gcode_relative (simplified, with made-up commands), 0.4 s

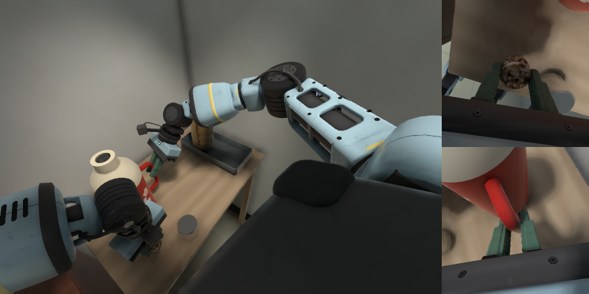R 597 -130 107, 0 65 -76, 100 0 0, 14. L 408 -26 72, 0 0 -100, 36 -93 0, 38. Base. Camera 177 -56 567, 53 -49 -70, -68 -73 0

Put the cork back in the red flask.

T1 G91 G1 X0.0 Y0.0 Z0.0 A0.0 B0.0 C0.0 S0.0
T2 G91 G1 X0.8 Y-0.5 Z89.1 A0.0 B0.0 C0.0 S21.9
